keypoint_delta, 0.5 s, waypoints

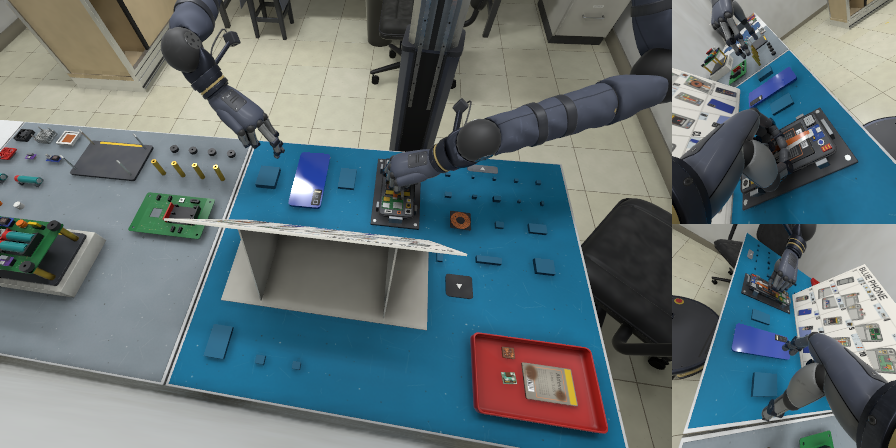R -203 536 525, 1 100 0, 84 -1 -54, 94, tips 15 -8 124, 24 101 126, 6 102 125, -10 40 66, -21 39 60. L 120 623 461, -4 99 12, 99 6 -12, 0, tips 18 -38 106, 19 -52 108, 6 -44 71, -10 -41 63, -22 -39 57. Base. Camera 649, -5 87 49, 100 5 0

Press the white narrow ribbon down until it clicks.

R500500500496500503504500498t500499500i500500500r500500500l500500500 L500502500500500500500500500t500499500i500501500m500500500r500500500l501500499 B500500500
